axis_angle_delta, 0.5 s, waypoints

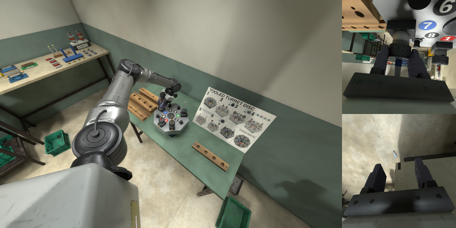R 323 -411 401, 0 0 -100, 62 -79 0, 61. L 257 662 149, -63 -14 -77, 23 -97 -1, 41. Base. Head 75 52. Camera 179 73 770, 16 60 -78, 97 -25 0

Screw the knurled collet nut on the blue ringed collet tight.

right position: 0.0 0.0 0.0
left position: 0.0 -0.1 0.0; rotation: -0.01 0.00 -1.00 63.7; gripper: 3.2
base: 0.0 0.0 0.0
